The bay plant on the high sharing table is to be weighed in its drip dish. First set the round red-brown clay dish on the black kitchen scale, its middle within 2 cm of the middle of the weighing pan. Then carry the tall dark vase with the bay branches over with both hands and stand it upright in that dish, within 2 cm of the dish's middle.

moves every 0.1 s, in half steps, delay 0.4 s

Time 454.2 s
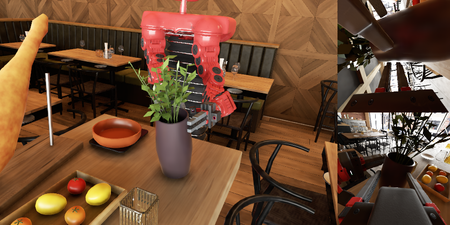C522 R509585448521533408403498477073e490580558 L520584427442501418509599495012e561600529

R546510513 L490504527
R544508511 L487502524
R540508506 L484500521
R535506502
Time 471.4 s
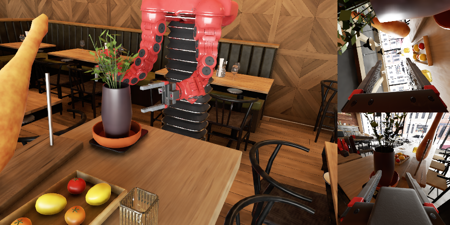C522 R435579525514527405401500486070e428596625 L480577461427500432507600493070e532597553

hold
hold
hold
hold
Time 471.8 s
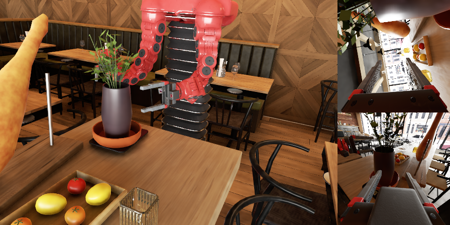C522 R435579525514527405401500486070e428596625 L480577461427500432507600493070e532597553

hold
hold
hold
hold
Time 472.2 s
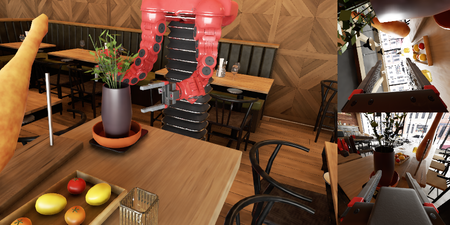C522 R435579525514527405401500486070e428596625 L480577461427500432507600493070e532597553

hold
hold
hold
hold
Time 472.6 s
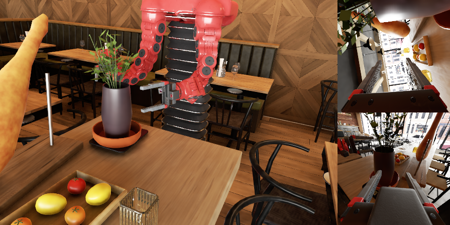C522 R435579525514527405401500486070e428596625 L480577461427500432507600493070e532597553

done
